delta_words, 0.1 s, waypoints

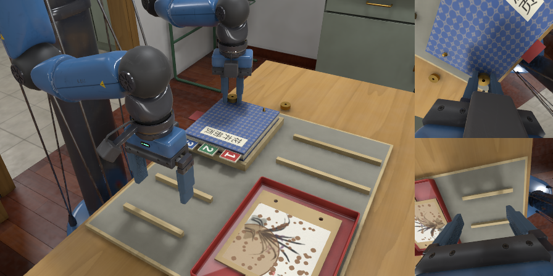R -97 466 490, 1 100 0, -85 1 53, 93. L 47 492 835, 0 100 0, -99 0 15, 25. Base. Camera 558, -2 60 80, 100 4 0

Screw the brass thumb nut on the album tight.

R away 1 tipleft 1 L up 1 cw 16 close 6 B500500500
